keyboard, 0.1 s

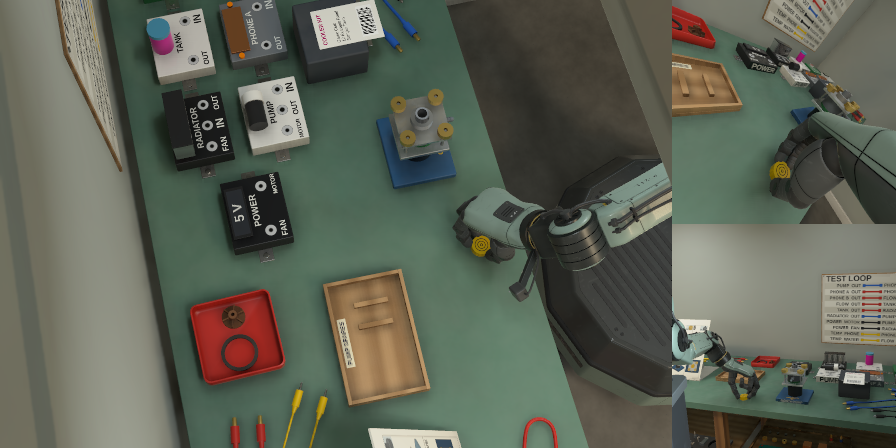R 252 1571 554, 0 100 0, -70 0 71, 23, tips 19 34 148, 31 76 150, 7 77 149, -13 51 68. Base. Camera 1591, 1 94 35, 100 -1 0

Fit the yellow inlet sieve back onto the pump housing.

> r2 x15
